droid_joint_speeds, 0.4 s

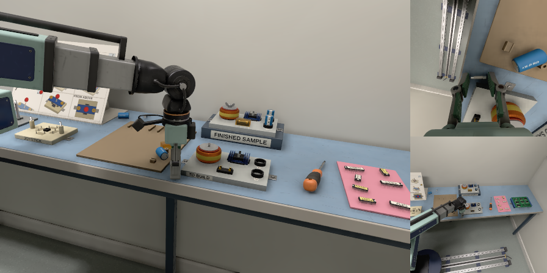R joints -38 80 56 56 0 -80 18, 497 344 15, 0 0 -100, -34 94 0, 39. Torso joints 700. Base. Camera 734 -294 388, -23 90 -38, 96 27 6

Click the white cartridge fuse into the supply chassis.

[0.00, 0.00, 0.000, 0.000, 0.00, 0.00, 0.00, 1.00, 0.000, 0.000, 0.000, 0.000]
